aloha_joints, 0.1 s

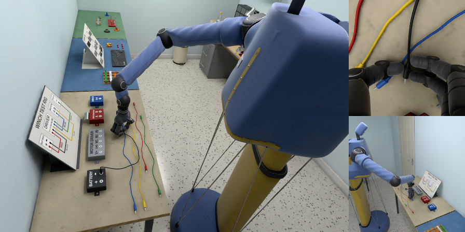R joints 66 34 -100 92 -66 -25 85, 705 -165 5, 6 -2 -100, 49 87 1, 10, tips 0 -17 158, 15 16 160, -15 16 160. Torso joints 930. Base. Camera 406 807 1017, -1 -77 -64, -99 -9 13
[1.147, 0.586, -1.740, 1.607, -1.153, -0.431, 1.484, 0.07, 0.000, -0.017, 0.158, 0.015, 0.016, 0.160, -0.015, 0.016, 0.160, 0.930, 0.000, 0.000, 0.000]

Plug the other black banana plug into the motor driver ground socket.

[1.146, 0.586, -1.741, 1.606, -1.149, -0.431, 1.472, 0.02, 0.000, -0.014, 0.158, 0.015, 0.011, 0.160, -0.015, 0.011, 0.160, 0.930, 0.000, 0.000, 0.000]
